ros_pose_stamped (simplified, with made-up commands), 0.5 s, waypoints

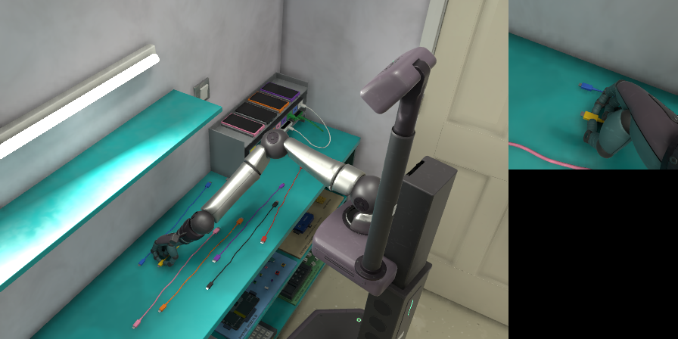R 544 450 803, -7 38 -92, 98 18 0, 1, tips 18 34 106, 18 57 108, 6 44 68, -10 40 61, -21 40 55. Base. Camera -439 1069 2165, 52 -57 -64, -73 -68 1
pose: {position: {x: 0.5441, y: 0.4505, z: 0.8028}, orientation: {x: -0.626, y: -0.754, z: -0.127, w: 0.152}}
gripper: {position: 0.0014}
thumb: {thumb_x: 0.0177, thumb_y: 0.0341, thumb_z: 0.1059}
index: {index_x: 0.0183, index_y: 0.0575, index_z: 0.1081}
middle: {middle_x: 0.0064, middle_y: 0.0435, middle_z: 0.0683}
ring: {ring_x: -0.0096, ring_y: 0.0401, ring_z: 0.0606}
little: {little_x: -0.0208, little_y: 0.0401, little_z: 0.0547}
base: {forward: 0.0000, left: 0.0000, turn_left: 0.000}

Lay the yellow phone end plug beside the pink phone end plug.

pose: {position: {x: 0.5153, y: 0.5277, z: 0.8302}, orientation: {x: -0.615, y: -0.760, z: -0.133, w: 0.165}}
gripper: {position: 0.0000}
thumb: {thumb_x: 0.0177, thumb_y: 0.0366, thumb_z: 0.1049}
index: {index_x: 0.0193, index_y: 0.0535, index_z: 0.1060}
middle: {middle_x: 0.0064, middle_y: 0.0446, middle_z: 0.0648}
ring: {ring_x: -0.0105, ring_y: 0.0410, ring_z: 0.0583}
little: {little_x: -0.0208, little_y: 0.0400, little_z: 0.0527}
base: {forward: -0.0002, left: 0.0002, turn_left: 0.000}
